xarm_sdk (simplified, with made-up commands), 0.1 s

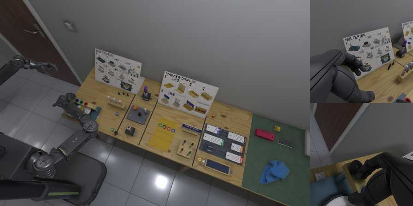R 531 65 122, 1 0 -100, 86 50 1, 31, tips 13 14 105, 20 51 103, 5 65 105, -9 34 56, -18 33 50. L 609 157 351, -16 -62 -76, -97 26 0, 41, tips 13 -13 105, 20 -66 106, 5 -66 105, -9 -34 55, -18 -32 50. Base. Camera 165 -776 1382, 41 16 -90, 35 -94 0
right.set_servo_cartesian([530.9, 65.3, 121.7, 179.7, 0.3, 120.3])
right.set_gripper_position(329)
right.move_thumb(13.1, 14.2, 104.5)
right.move_index(20.0, 51.3, 102.8)
right.move_middle(5.0, 64.6, 105.0)
right.move_ring(-8.5, 33.9, 55.6)
right.move_little(-18.1, 32.5, 50.3)
left.set_servo_cartesian([609.0, 156.6, 351.3, -179.7, -40.2, -105.1])
left.set_gripper_position(429)
left.move_thumb(12.7, -12.5, 104.5)
left.move_index(20.0, -66.0, 105.6)
left.move_middle(5.3, -65.6, 105.2)
left.move_ring(-8.6, -33.9, 55.3)
left.move_little(-18.3, -32.4, 49.7)
base.move(0.0, 0.0, 0.0)

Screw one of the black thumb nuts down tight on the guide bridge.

right.set_servo_cartesian([532.1, 65.1, 120.6, 179.7, 0.3, 120.5])
right.set_gripper_position(374)
right.move_thumb(13.1, 14.1, 104.5)
right.move_index(23.1, 60.9, 105.3)
right.move_middle(5.0, 64.7, 105.0)
right.move_little(-17.9, 32.4, 50.3)
left.set_servo_cartesian([610.7, 155.5, 350.4, -179.9, -40.1, -105.0])
left.move_thumb(12.8, -11.8, 104.5)
left.move_index(20.5, -66.3, 105.7)
left.move_middle(5.3, -66.0, 105.1)
left.move_ring(-8.7, -34.0, 55.0)
left.move_little(-18.0, -32.5, 49.6)
base.move(0.1, -0.2, 0.0)
